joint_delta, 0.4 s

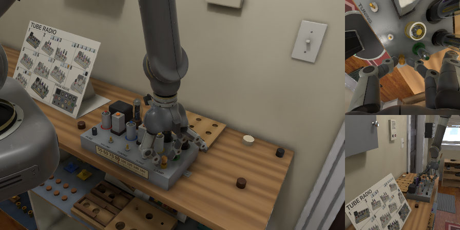R joints -4 37 -2 131 1 11 5, 462 11 89, 5 -1 -100, 99 -16 5, 19, tips 0 -23 175, 30 112 167, 0 20 177, -30 115 164. Torso joints 884. Base. Camera 53 -463 610, 57 63 -52, 77 -63 7

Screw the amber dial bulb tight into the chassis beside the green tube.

R503500502498498504496495t500503499i500512490m500497499r500508493
